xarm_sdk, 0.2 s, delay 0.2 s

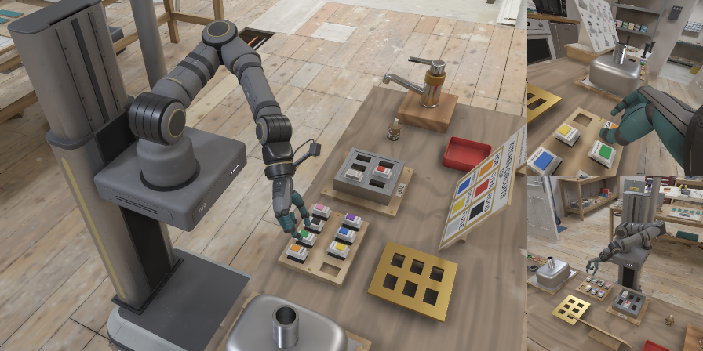R 438 -48 89, 56 0 -83, -1 -100 0, 17, tips 13 19 104, 13 60 106, 5 36 62. Base. Camera 671 -627 787, -36 66 -66, 89 45 -4
arm.set_servo_cartesian([438.2, -48.4, 89.3, -179.7, -33.8, -0.5])
arm.set_gripper_position(180)
arm.move_thumb(13.0, 18.6, 104.2)
arm.move_index(12.7, 60.3, 105.6)
arm.move_middle(5.5, 36.4, 61.9)
base.move(0.0, 0.0, 0.0)

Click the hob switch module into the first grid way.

arm.set_servo_cartesian([432.2, -67.6, 45.7, -180.1, -32.9, -0.3])
arm.set_gripper_position(181)
arm.move_thumb(13.1, 18.1, 104.2)
arm.move_index(12.7, 60.2, 105.6)
arm.move_middle(5.5, 36.6, 61.4)
